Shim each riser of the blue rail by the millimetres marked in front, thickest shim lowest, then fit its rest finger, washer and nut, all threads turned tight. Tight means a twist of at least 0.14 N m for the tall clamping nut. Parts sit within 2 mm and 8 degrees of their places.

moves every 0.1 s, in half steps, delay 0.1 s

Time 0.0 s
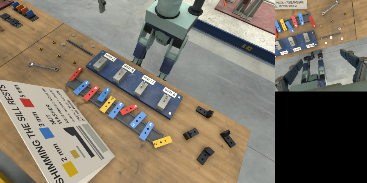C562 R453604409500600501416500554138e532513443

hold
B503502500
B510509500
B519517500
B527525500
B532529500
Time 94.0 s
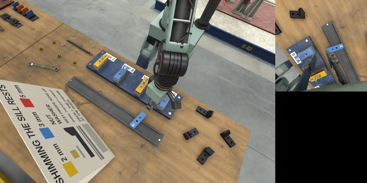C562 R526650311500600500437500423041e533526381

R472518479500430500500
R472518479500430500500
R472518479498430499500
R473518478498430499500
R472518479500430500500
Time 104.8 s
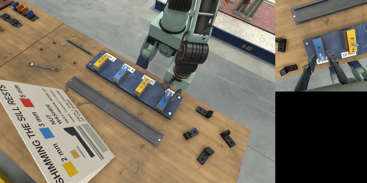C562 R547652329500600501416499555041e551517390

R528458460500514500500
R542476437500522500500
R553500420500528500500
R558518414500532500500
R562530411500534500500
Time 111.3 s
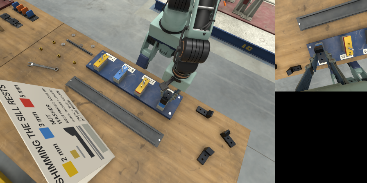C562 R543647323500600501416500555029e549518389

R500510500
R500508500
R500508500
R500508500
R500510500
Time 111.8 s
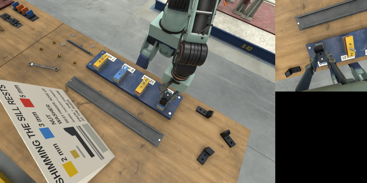C562 R543650323500600501416500555029e549519387

R499510502
R499508502
R500508500
R500508500
R500506500
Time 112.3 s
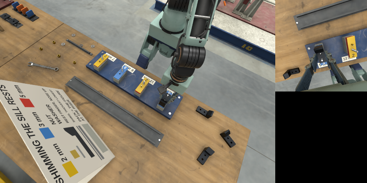C562 R543653323500600501416500555029e549520385

R500498500
hold
hold
hold
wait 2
R500500500500500500512
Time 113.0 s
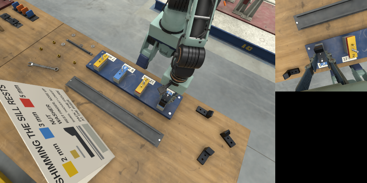C562 R543653323500600501416500555029e549520385

hold
hold
hold
R502498501
R502484501
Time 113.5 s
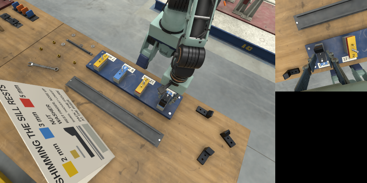C562 R543653323500600501416500555042e549520386

R503466499502502501500
R514448493502512501500
R530442485500524500500
R554460469500542500500
R575486456500558500500
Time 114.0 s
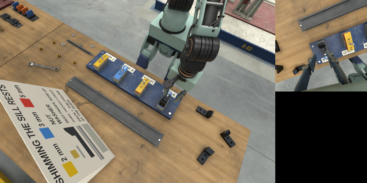C562 R550641320500600501428500569042e553517390

R589508449500568500500
R592518448500572500500
R592520448500574500500
R592520446498574499500
R592520448498574499500
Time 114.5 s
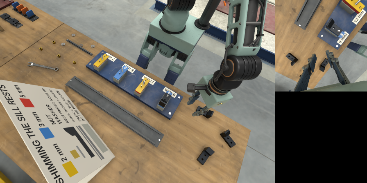C562 R574645306500600501486499599042e565525377

R592522448498574499500
R594522446498574499500
R594520446497574501500
R594520446497574501500
R592522448498574499500
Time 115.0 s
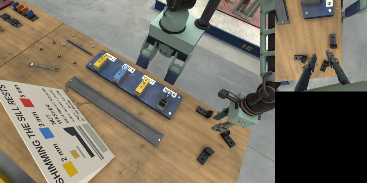C562 R602651290499600501558500581042e583538366

R586522450498570499500
R578522455498562499500
R557518468498544499500
R532514481498528499500
R515506491
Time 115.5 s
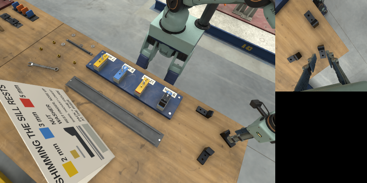C562 R617656281499600501587500550042e594553360

R503502497
R498500499498500499500
hold
hold
hold
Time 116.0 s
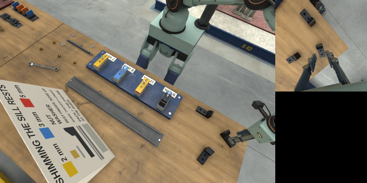C562 R618656281499600500587501549042e595553360

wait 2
R500506500
R501514498
R503522499
R503528499
R500530500
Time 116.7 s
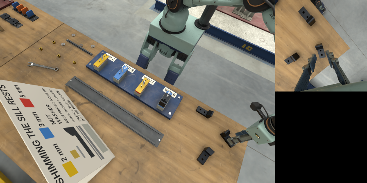C562 R618660281499600500587501549042e595555359

R500528500
R500526500
R500526500
R500520500
R500512500
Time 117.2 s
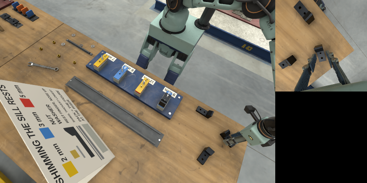C562 R618667281499600500587501549042e596558357

R500506500
hold
hold
R500500500500500500480
hold
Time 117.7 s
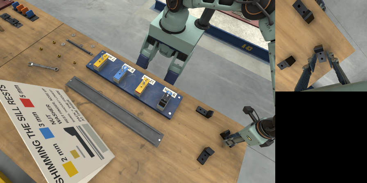C562 R618668281499600500587501549040e596559357

hold
hold
hold
hold
hold
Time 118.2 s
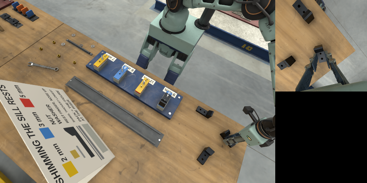C562 R618668281499600500587501549029e596559357

hold
R499492502
R497480503500498500500
R483462510500490500500
R465452522500480500500
R439450537500466500500
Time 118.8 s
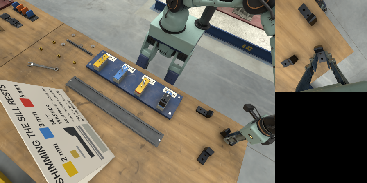C562 R614662283499600500583501556029e593552360

R419454548500452500500
R405460555502446501500
R401464560504442502500
R401468560504442502500
R401468560502442501500
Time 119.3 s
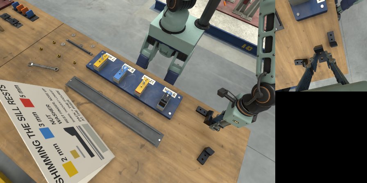C562 R589652298500600500546501589029e577532371

R402466558502442501500
R399466559502442501500
R399466559502442501500
R399466559502442501500
R401470560502440501500
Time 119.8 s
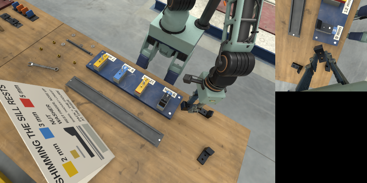C562 R562643314501600499493501600029e561520385

R401476560501442503500
R400486557501442503500
R399494559502442501500
R396502562502440501500
R399506559501442503500
